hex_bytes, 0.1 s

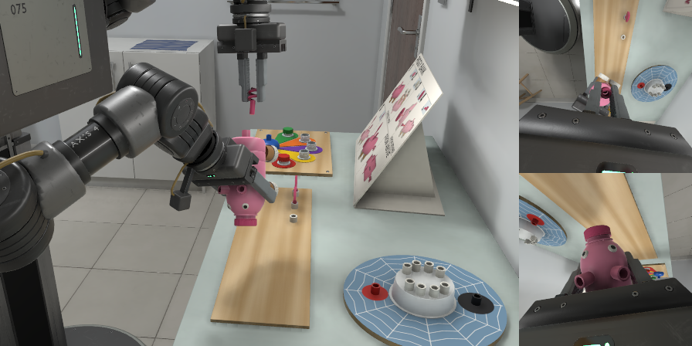R -11 392 801, 52 74 42, -81 28 51, 65. L -9 242 896, 3 99 -14, 96 -7 -27, 17. Camera 1305, 0 40 92, 100 -1 0

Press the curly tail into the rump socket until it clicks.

8008008008008008007FC7937DA82280D80C72EFFF
